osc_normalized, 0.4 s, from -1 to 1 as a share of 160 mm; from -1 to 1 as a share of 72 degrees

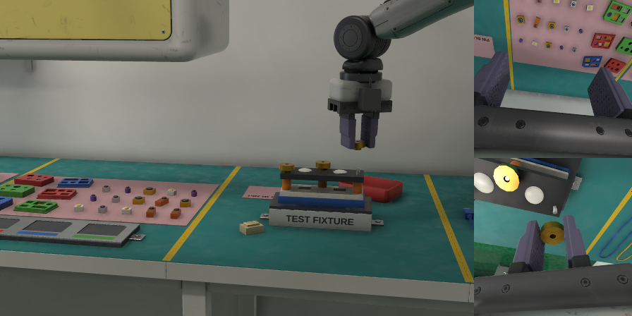R 447 -303 153, 0 0 -100, 42 -91 0, 26. L 448 106 295, 0 0 -100, 0 100 0, 94. Base. Camera -658 -294 369, 96 18 -22, 18 -98 0

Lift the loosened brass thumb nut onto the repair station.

[0.014, 0.349, 0.052, 0.000, -0.001, -0.455, 0.67, 0.000, 0.000, 0.000, 0.000, 0.000, 0.000, -1.00, 0.000, 0.000, 0.000]
